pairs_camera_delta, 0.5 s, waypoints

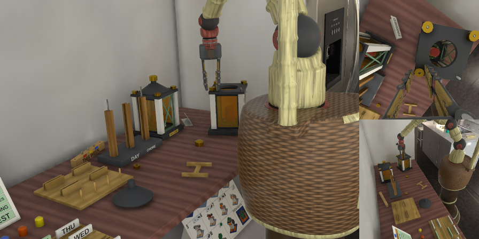R 141 -149 1935, 7 95 31, 100 -6 -4, 34. Base. Camera 697, -7 -95 -31

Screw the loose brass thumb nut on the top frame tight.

position x=+0 y=+0 z=+0 rotation rx=-0.3 ry=-5.5 rz=-1.6 | base forward=+0 left=+0 turn_left=+0.0
